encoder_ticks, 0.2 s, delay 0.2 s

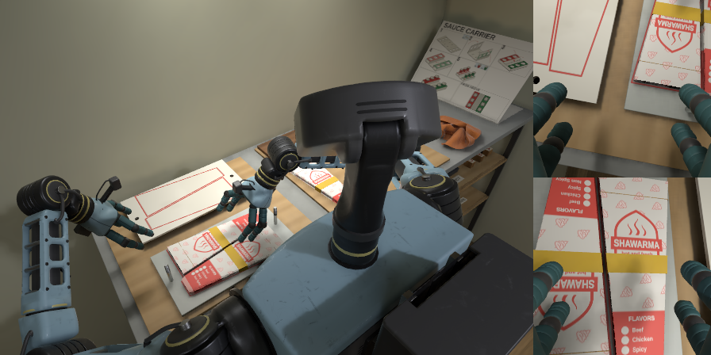R joints 64 45 -66 121 -101 66 -112, 426 -9 893, 16 59 -79, 98 -2 18, 90, tips 19 -53 131, 19 53 131, -19 53 131, -19 -53 131. L joints 50 44 -25 92 -92 101 -137, 520 219 941, 9 -55 -83, -99 -16 0, 87, tips 19 52 132, 19 -51 132, -19 -51 132, -19 51 132. Torso joints 602. Base. Camera -144 270 1562, 64 -42 -64, -58 -81 -4
2774,2559,1294,3429,898,2796,776,90,19,-53,131,19,53,131,-19,53,131,-19,-53,131,2618,2553,1764,3099,996,3194,487,87,19,52,132,19,-51,132,-19,-51,132,-19,51,132,602,0,0,2048

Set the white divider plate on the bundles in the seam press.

2826,2526,1330,3108,1067,2904,507,90,19,-54,131,19,53,131,-19,53,131,-19,-54,131,2817,2358,1614,2630,884,3173,172,71,19,48,132,19,-46,132,-19,-46,132,-19,46,132,602,0,0,2048
